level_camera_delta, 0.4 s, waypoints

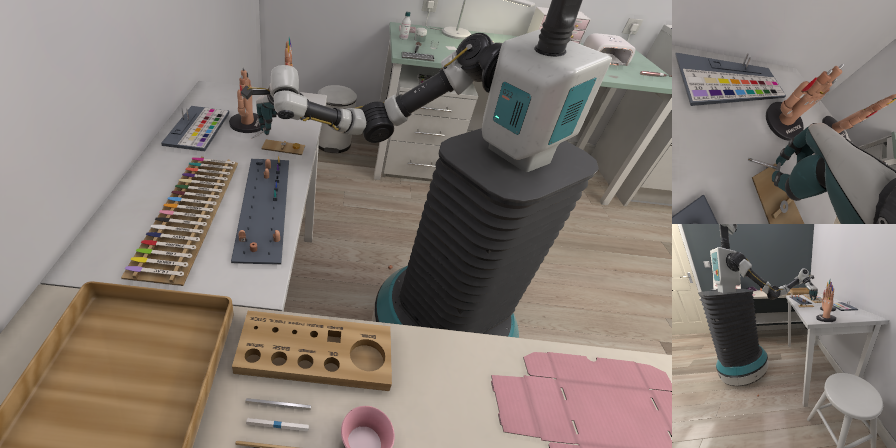R -166 672 1182, -2 100 0, -47 -1 88, 1, tips 16 35 124, 19 58 126, 7 45 63, -10 43 56, -22 42 51. Base. Camera 1516, 6 66 75, 100 -8 0

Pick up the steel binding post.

R501533501505514501499t504520492i500481492m500500501r500500500l501499500 B500500500
